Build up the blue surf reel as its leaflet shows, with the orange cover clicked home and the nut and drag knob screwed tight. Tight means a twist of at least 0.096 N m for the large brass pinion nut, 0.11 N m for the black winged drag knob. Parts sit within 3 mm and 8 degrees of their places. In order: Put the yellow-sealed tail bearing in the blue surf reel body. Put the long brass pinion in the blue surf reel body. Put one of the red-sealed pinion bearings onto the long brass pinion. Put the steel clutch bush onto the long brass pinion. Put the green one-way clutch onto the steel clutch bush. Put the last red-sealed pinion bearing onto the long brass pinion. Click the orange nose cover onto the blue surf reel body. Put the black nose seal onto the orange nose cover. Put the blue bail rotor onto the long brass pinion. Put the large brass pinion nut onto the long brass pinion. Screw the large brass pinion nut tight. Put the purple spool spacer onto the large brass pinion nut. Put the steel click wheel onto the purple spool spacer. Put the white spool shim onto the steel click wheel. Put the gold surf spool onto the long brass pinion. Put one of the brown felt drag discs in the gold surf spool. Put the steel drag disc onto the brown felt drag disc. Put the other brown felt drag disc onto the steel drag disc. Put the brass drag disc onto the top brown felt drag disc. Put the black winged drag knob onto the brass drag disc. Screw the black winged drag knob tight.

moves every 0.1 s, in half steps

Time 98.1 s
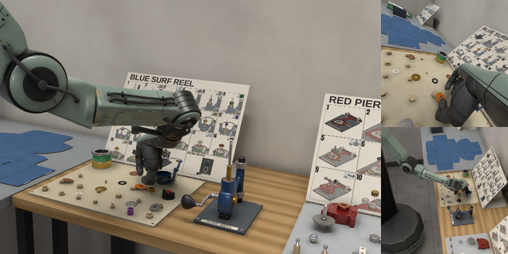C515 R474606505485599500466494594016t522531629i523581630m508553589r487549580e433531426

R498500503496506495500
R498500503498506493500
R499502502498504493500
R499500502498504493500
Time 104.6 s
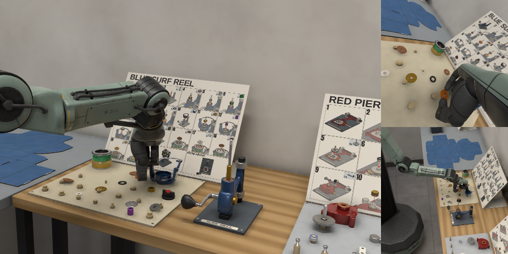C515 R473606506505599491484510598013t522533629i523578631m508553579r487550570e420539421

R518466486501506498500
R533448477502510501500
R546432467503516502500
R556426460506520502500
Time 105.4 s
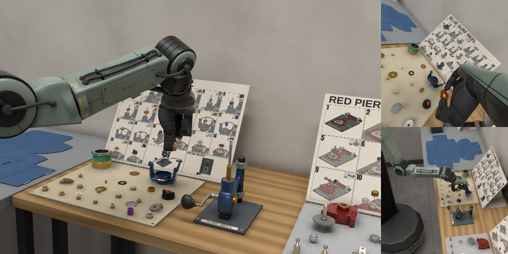C515 R494578492502600498511502599013t522533629i523578631m508553579r487550570e426538415

R568430451504524501500
R568432451505524504500
R570438448505524504500
R575454444504522501500
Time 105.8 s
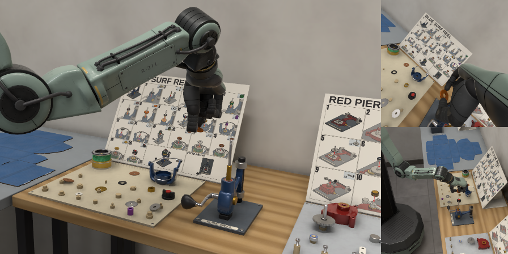C515 R509563481500600502529498596013t522533629i523578631m508553579r487550570e434535412

R578470444504520501500
R568486451503516502500
R551496463502510501500
R531500479
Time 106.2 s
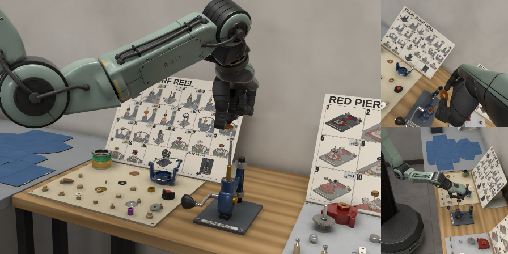C515 R524559470499600505540496591013t522533629i523578631m508553579r487550570e442532409

R514500491500502497500
R505498496
hold
hold
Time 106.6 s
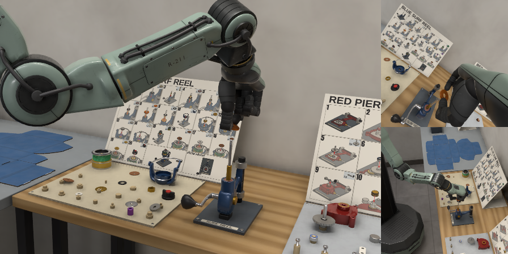C515 R527559469500600505541496591013t522533629i523578631m508553579r487550570e443531409

hold
hold
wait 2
R498510499
R498520499
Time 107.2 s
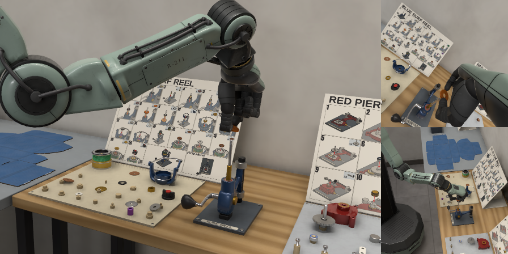C515 R526560469500600505541496591013t522533629i523578631m508553579r487550570e442531408

R500524500
R500524500
R499520502
R500514500
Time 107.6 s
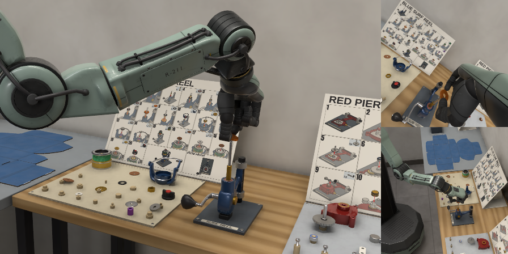C515 R526565469500600505541496591013t522533629i523578631m508553579r487550570e441532408

R500512500
R500516500
R500524500
R500532500
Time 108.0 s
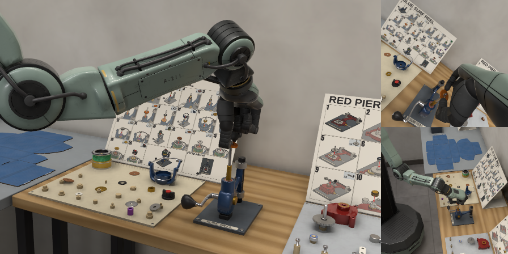C515 R526569469500600505541496591013t522533629i523578631m508553579r487550570e440533408

R500540500
R500546500
R498538499
R498526499
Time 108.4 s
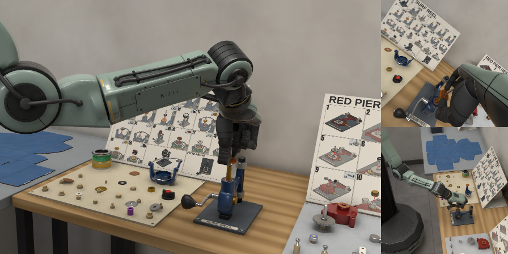C515 R526578469500600505541496591013t522533629i523578631m508553579r487550570e439534407

R500514500
hold
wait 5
R500502500
R500504500
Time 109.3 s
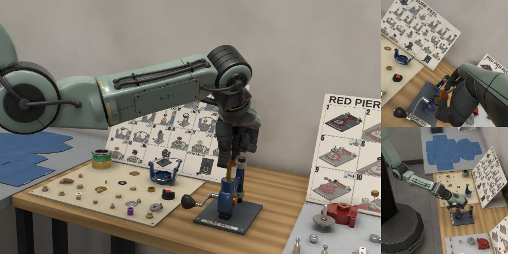C515 R526579469500600505541496591013t522533629i523578631m508553579r487550570e439534407

R500506500
R500510500
R500512500
R500512500
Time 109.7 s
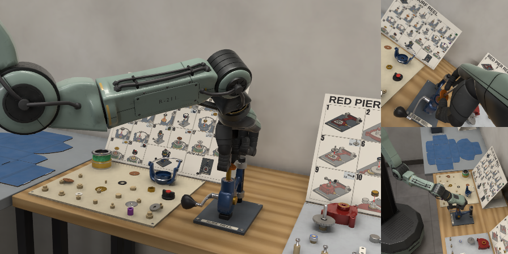C515 R526581469500600505541496591013t522533629i523578631m508553579r487550570e438534407

R500516500
R500520500
R500522500
R500520500
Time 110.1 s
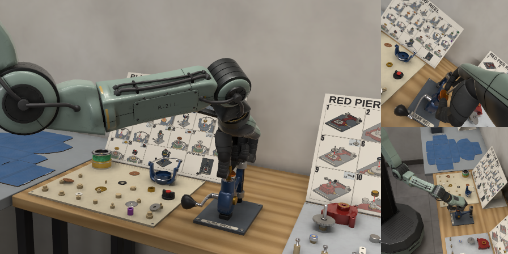C515 R526585469500600505541496591013t522533629i523578631m508553579r487550570e438534407

R498518499
R500512500
R500506500
hold
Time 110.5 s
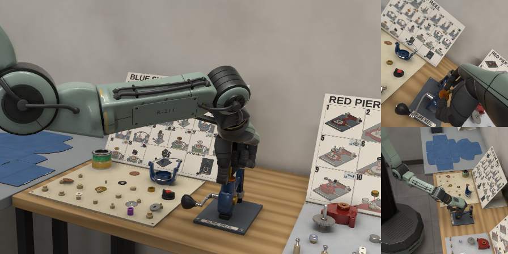C515 R526589469500600505541496591013t522533629i523578631m508553579r487550570e438534407

hold
Rt500503499r500501499
Rt500501500i500499500r500501500
Rt500499500i500501500r500499500
R502494501494500501500r500499501
R503490502490502500500t500498500i500502500
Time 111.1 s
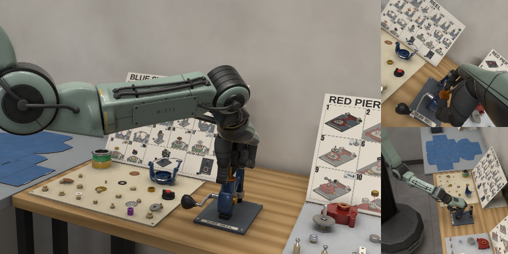C515 R526589469500600504541496591014t522533629i523578631m508553579r487550570e438534407

R503490502493502500500t500499500m500500502r500500502
Rm500499506r500499505
R500498500m500499508r500499507
Rt500502500i500498500m500500509r500499508
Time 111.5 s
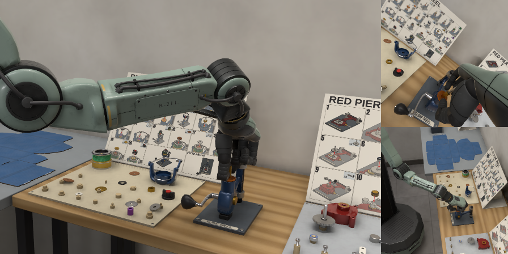C515 R527587469500600500542500591015t522532629i523580631m508552584r487549575e439534408

Rt500505500i501495500
hold
Rt500504500i501495500
Ri500497500
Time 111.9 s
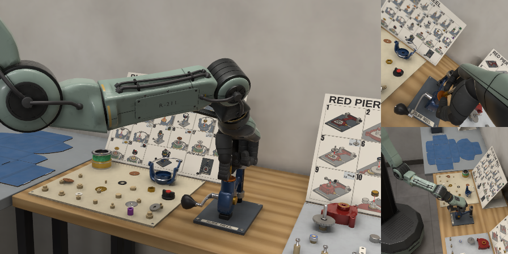C515 R527587469500600500542500591009t522536629i524576631m508553590r487548580e439534408

hold
Rt500502500
Rt500500499i500498499r500500499
Rt500504497i501494497m500500497r500500497
R500502500t500501500i500501500m499500500r499500500
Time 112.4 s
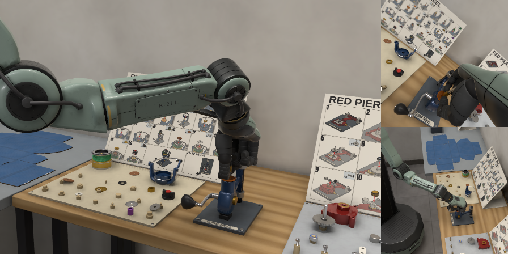C515 R527587469500600500542500591005t522538629i524572630m508553590r487548579e439534408

R500504500r500500501
R500506500i499504502m500500502
R500508500
R500508500
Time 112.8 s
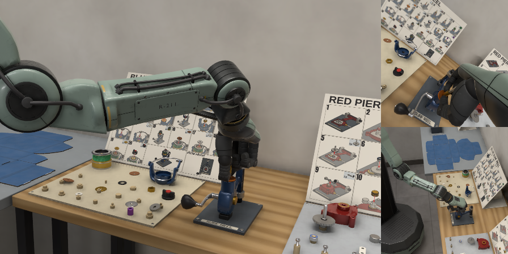C515 R527588469500600500542500591004t522540629i524573630m508553590r487548580e439534408

R498508499
R498508499
hold
R498504499
R498500499
R498494499
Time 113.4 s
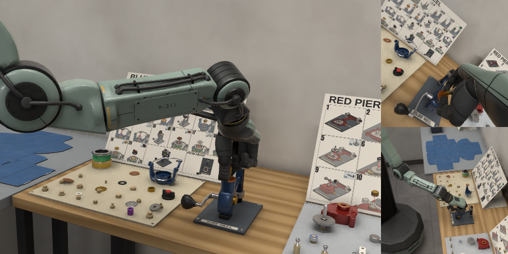C515 R527588469500600500542500591004t522540629i524573630m508553590r487548580e439534408

R500490500
hold
R500496500
hold
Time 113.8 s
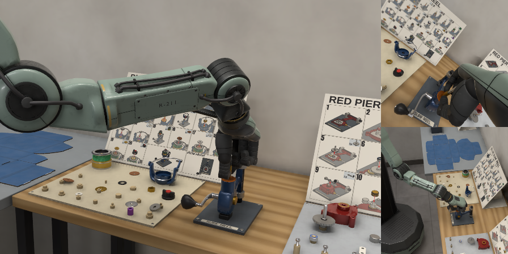C515 R527587469500600500542500591005t522540629i524574631m508553590r487548580e439534408

hold
hold
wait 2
R500484500
R500464500
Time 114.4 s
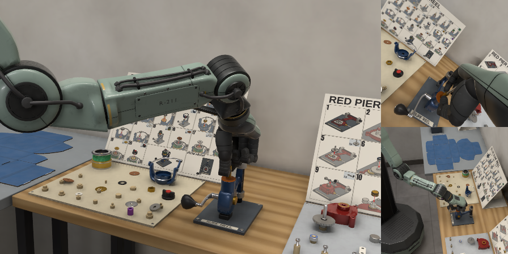C515 R527585469500600500542500591005t522540629i524574631m508553590r487548580e439534408

R500440500
R499420502
R492408507500498500500
R482412514t500499500i500501500
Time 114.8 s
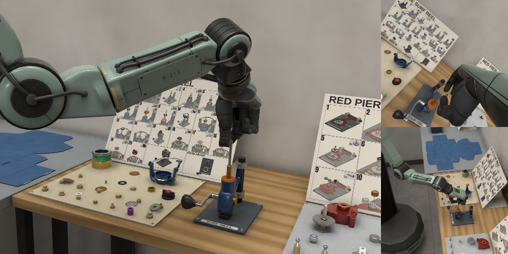C515 R526569470501600500541500591005t522540629i524574631m508553590r487548580e440533409

R456446532499498502500t500496500i500503500
R431484548499498502500
R420516555499496502500
R421536553
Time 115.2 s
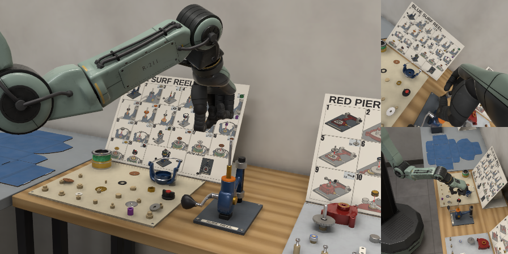C515 R511565480500600499540500592010t522536629i524577631m508553590r487548580e433536412

R425550551
R430556549502498501500
R431556548502496501500
R431556548
